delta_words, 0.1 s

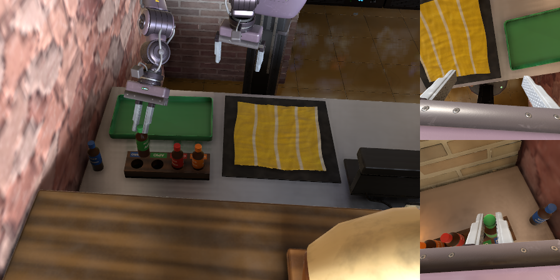R -168 813 756, -18 70 -69, -97 0 26, 18. L 101 732 949, 0 100 0, -95 0 31, 110. Base. Camera 991, 2 75 66, 100 -3 0

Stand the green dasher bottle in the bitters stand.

R left 1 down 3 near 4 tipaway 0 close 18 L left 1 down 2 near 4 tipaway 0 B502500502
